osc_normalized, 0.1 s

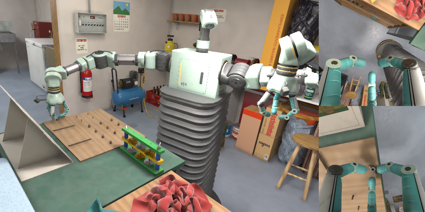R 478 -614 844, 0 0 -100, -81 -59 1, 26, tips 0 -21 132, 19 10 133, -18 11 133. L 324 420 1119, 0 1 -100, 64 -77 0, 31, tips 0 23 132, 20 -12 133, -20 -12 133. Base. Camera 1163 463 1410, -80 -49 -36, -54 84 8

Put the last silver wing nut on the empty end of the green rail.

[0.001, 0.001, -0.019, 0.000, 0.000, 0.000, 0.75, 0.000, 0.012, 0.000, -0.015, -0.006, 0.000, 0.015, -0.009, 0.000, 0.000, 0.000, 0.000, 0.000, 0.000, 0.000, 0.57, 0.000, 0.000, 0.000, 0.000, 0.000, 0.000, 0.000, 0.000, 0.000, 0.000, 0.000, 0.000]
